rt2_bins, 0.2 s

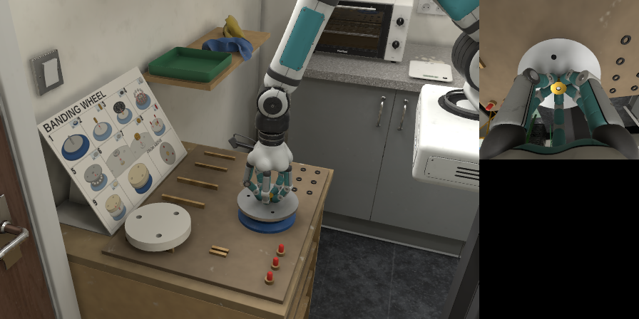R 467 99 924, 0 0 -100, -89 -45 0, 21, tips 0 -19 146, 16 -6 146, 10 15 146, -12 16 146, -18 -6 146. Base. Camera 231 990 1562, 28 -81 -51, -94 -34 2

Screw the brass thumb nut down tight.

0 128 128 128 127 128 133 223 128 120 132 138 122 135 135 137 134 123 139 134 116 124 135 128 128 128
